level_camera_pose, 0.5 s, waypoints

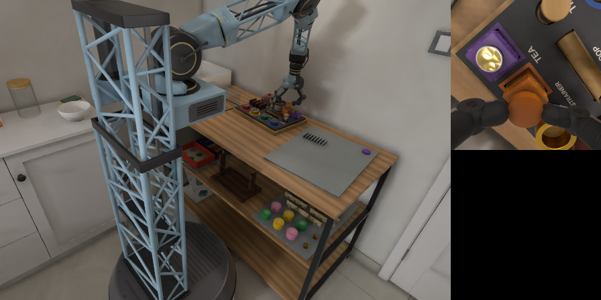R 389 633 1446, 0 100 1, -100 0 6, 32, tips 0 -30 158, 30 95 176, 0 26 159, -30 94 176. Base. Camera 1499, 3 55 83, 100 -5 0
R597658612500600501400500506032t500500500i500500500m500500500r500500500 B500500500

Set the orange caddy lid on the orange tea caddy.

R597661612501600502400501506017t500505498m500493498
